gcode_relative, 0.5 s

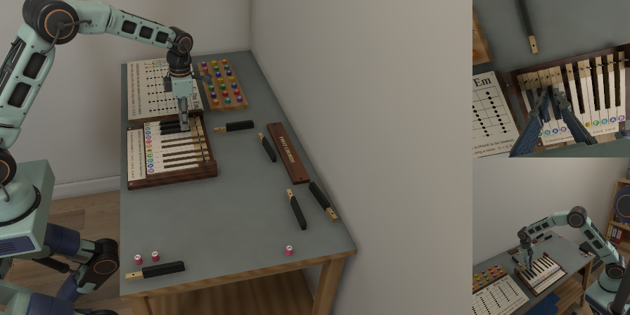R 505 278 72, -3 0 -100, 4 -100 0, 15. Base. Camera 458 -790 839, 15 74 -66, 98 -21 -1

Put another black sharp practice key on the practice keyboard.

G91 G1 X40.3 Y3.3 Z15.5 A-0.2 B-2.2 C45.2 S14.7
